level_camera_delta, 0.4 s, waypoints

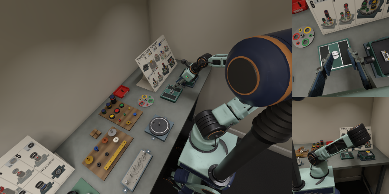R 156 710 758, -45 84 29, 53 -1 85, 48. Base. Camera 809, -7 74 67, 100 10 0

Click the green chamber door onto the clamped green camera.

R482501479502500506500
